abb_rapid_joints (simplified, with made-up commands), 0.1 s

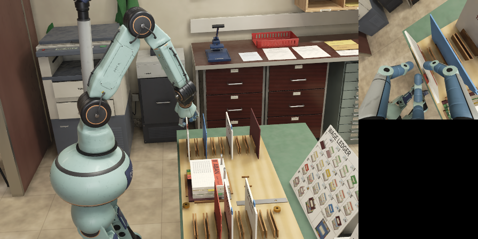R joints -17 24 129 74 33 10, 359 255 191, 1 57 -82, 50 -72 -49, 25, tips 0 -20 147, 18 11 146, -18 10 147. Torso joints 321. Base. Camera 309 -1528 1058, 1 90 -44, 100 -4 -5
MoveAbsJ [-17.3,24.3,129.3,73.9,33.0,10.2], v10, fine, tool0;
g_MoveTo 25.1;
Set_thumb [0.0,-20.1,146.9];
Set_index [18.0,10.6,146.2];
Set_middle [-18.2,10.0,147.1];
Set_torso [321.3];
Set_base [0.0,0.0,0.0];

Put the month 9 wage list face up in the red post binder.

MoveAbsJ [-17.4,24.4,129.5,74.5,32.8,9.7], v30, fine, tool0;
g_MoveTo 25.3;
Set_thumb [0.0,-20.3,146.8];
Set_index [17.8,10.5,146.2];
Set_middle [-18.5,10.5,147.1];
Set_base [-0.2,-0.2,0.0];
